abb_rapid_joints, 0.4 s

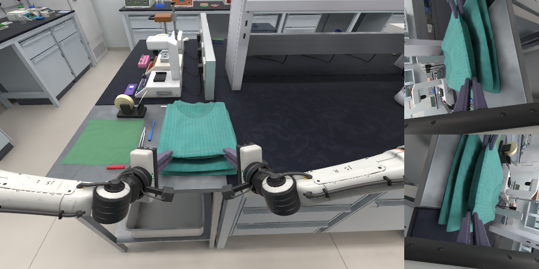R joints 83 39 -119 123 0 -65 17, 522 -85 921, 82 26 -52, 51 11 85, 7. L joints 74 46 -111 127 -2 -67 15, 509 112 922, 83 -22 -52, -53 1 -85, 7. Torso joints 403. Base. Head 0 45. Camera 151 0 1375, 71 0 -70, 0 -100 0
T_ROB_R: MoveAbsJ [82.8,38.6,-119.3,123.1,-0.4,-64.7,16.7], vmax, fine, tool0;
T_ROB_R: g_MoveTo 6.7;
T_ROB_L: MoveAbsJ [74.3,45.6,-111.3,126.9,-2.5,-67.0,14.8], vmax, fine, tool0;
T_ROB_L: g_MoveTo 6.7;
Set_torso [403.3];
Set_base [0.0,0.0,0.0];
Set_head [0.1,44.8];

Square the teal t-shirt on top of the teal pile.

T_ROB_R: MoveAbsJ [79.9,39.6,-119.9,124.7,-7.7,-67.3,19.1], vmax, fine, tool0;
T_ROB_R: g_MoveTo 4.6;
T_ROB_L: MoveAbsJ [72.5,45.9,-113.3,128.4,-9.7,-69.3,18.0], vmax, fine, tool0;
T_ROB_L: g_MoveTo 4.8;
Set_base [-0.1,0.0,0.0];
